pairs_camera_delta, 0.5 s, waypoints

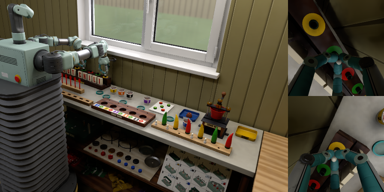R -323 -195 1996, 2 83 56, -54 48 -69, 6, tips 0 -12 146, 8 1 144, -12 3 144. L -541 -265 2111, 9 77 63, 53 -58 62, 7, tips 0 15 146, 9 1 143, -10 -1 143. Base. Camera 809, 7 -90 -42

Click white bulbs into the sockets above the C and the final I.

R: position x=+3 y=-20 z=-19 rotation rx=+6.6 ry=+1.2 rz=-3.7 grip=+25 thumb thumb_x=+0 thumb_y=-11 thumb_z=+0 index index_x=+15 index_y=+12 index_z=+2 middle middle_x=-12 middle_y=+10 middle_z=+2 | L: position x=+2 y=-15 z=-18 rotation rx=+7.9 ry=+1.8 rz=-4.9 grip=+23 thumb thumb_x=+0 thumb_y=+9 thumb_z=+0 index index_x=+14 index_y=-12 index_z=+3 middle middle_x=-13 middle_y=-11 middle_z=+2 | base forward=+0 left=+0 turn_left=+0.0
